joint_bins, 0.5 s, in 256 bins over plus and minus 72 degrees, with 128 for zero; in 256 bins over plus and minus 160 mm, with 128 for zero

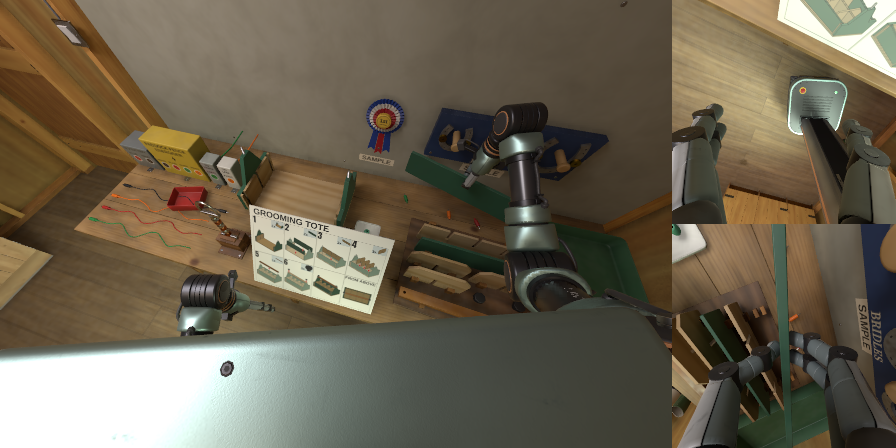R joints 27 30 91 24 -109 38, 552 -433 270, 15 -9 -98, 76 -63 17, 3, tips 0 -10 145, 12 10 146, -12 10 146. L joints -31 6 127 5 -96 94, 252 254 95, 0 0 -100, 0 -100 0, 126, tips 0 75 145, 12 -74 147, -12 -74 147. Torso joints 903. Base. Camera 120 -7 807, 50 -3 -87, -6 -100 0

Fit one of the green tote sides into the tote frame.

127 129 129 130 128 129 0 128 128 128 128 128 128 128 128 128 127 127 129 127 128 127 255 128 128 128 128 128 128 128 128 128 128 179 237 146
